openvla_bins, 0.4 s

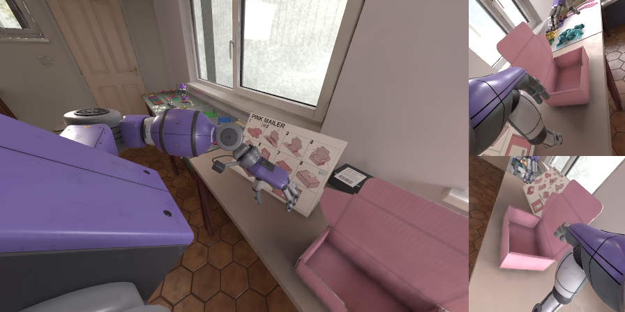R 389 324 154, -3 72 70, -14 -69 71, 96, tips 15 -36 106, 21 129 107, 4 130 109, -13 131 104. L 108 131 434, 16 85 50, -91 -7 40, 63, tips 15 -8 124, 21 -86 126, 4 -86 125, -13 -87 122. Base. Head 52 34. Camera 1320, 0 -82 -57

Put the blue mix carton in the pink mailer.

128 128 128 128 128 128 255 128 128 128 128 128 128 128 128 128 128 128 128 128 128 128 128 128 128 167 128 128 128 128 128 128 128 128 128 128 128 128 127 158 126 128 128
